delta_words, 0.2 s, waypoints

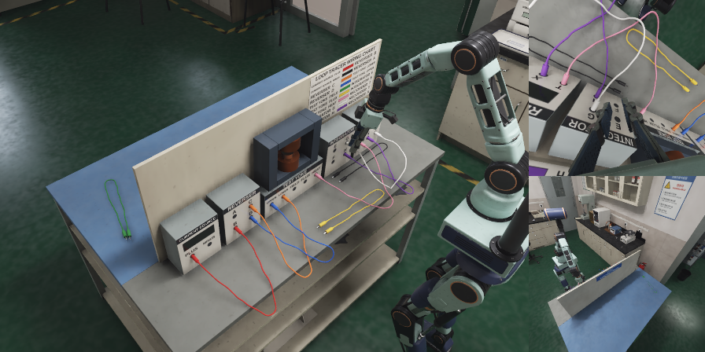R 339 1109 1295, -25 97 2, -5 0 -100, 25. Base. Camera 2096, 0 70 71, 100 0 0

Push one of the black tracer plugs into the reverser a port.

R left 6 down 7 near 7 ccw 13 tipright 2 B500500500
